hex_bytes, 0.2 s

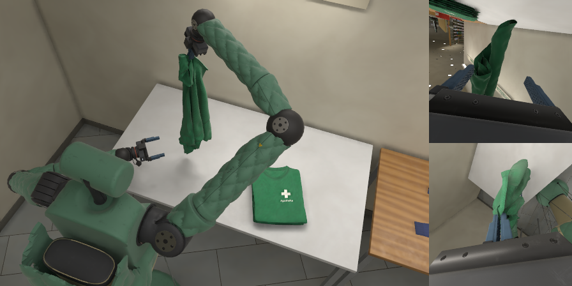R -74 972 1183, -26 94 24, 44 33 -84, 4. L -261 1598 1173, 95 0 32, -32 0 95, 110. Base. Camera 2609, 2 80 60, 100 -2 0

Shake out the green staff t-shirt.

7EB8058117EC76095EFDC802802804800800800000800800800
